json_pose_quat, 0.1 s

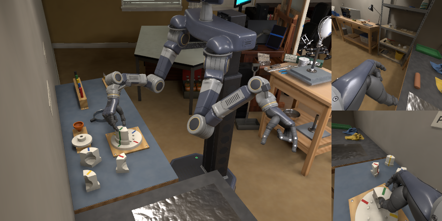R 534 129 115, -26 36 -90, 75 66 4, 25, tips 15 19 124, 15 74 125, 6 44 69, -10 41 61, -22 40 55. L 86 664 264, 51 49 -70, 71 -71 2, 60, tips 15 4 124, 16 -97 125, 6 -44 74, -10 -40 67, -21 -39 60. Base. Camera 734 1225 885, -31 -79 -53, -93 37 -1
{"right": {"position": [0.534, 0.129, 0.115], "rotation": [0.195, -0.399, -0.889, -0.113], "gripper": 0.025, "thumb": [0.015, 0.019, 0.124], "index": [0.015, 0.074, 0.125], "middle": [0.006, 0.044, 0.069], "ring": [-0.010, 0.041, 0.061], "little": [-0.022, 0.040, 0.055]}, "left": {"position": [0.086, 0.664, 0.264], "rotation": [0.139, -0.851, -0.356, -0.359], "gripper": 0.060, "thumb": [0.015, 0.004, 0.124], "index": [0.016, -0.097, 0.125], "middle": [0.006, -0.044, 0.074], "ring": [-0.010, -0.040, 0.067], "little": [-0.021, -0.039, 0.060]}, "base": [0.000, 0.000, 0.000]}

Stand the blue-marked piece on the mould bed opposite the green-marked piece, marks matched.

{"right": {"position": [0.530, 0.098, 0.134], "rotation": [0.193, -0.440, -0.868, -0.125], "gripper": 0.018, "thumb": [0.015, 0.024, 0.124], "index": [0.015, 0.070, 0.125], "middle": [0.006, 0.043, 0.075], "ring": [-0.010, 0.040, 0.066], "little": [-0.021, 0.039, 0.060]}, "left": {"position": [0.118, 0.640, 0.256], "rotation": [0.128, -0.863, -0.338, -0.353], "gripper": 0.044, "thumb": [0.015, -0.008, 0.124], "index": [0.016, -0.084, 0.125], "ring": [-0.010, -0.040, 0.066]}}
